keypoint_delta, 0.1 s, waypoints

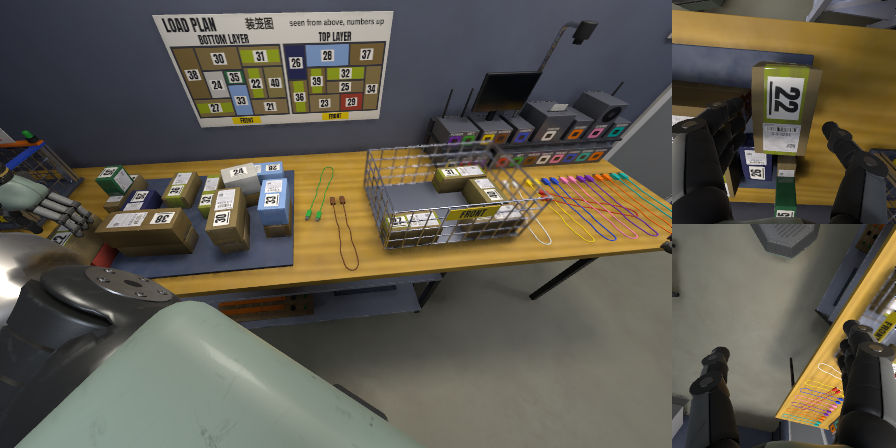R 454 220 114, 0 100 0, -54 0 84, 126, tips 0 -75 145, 23 74 147, 0 74 147, -23 74 147. L -695 457 390, 0 100 0, -99 0 -10, 91, tips 0 55 145, 23 -53 147, 0 -53 147, -23 -54 146. Base. Head 29 49. Camera 614, 0 75 66, 100 0 0

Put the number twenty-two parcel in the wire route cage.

R500501500500500500500500500 L500528500496500499504500501t500500500m500500500r500500500 B499500501 E497500
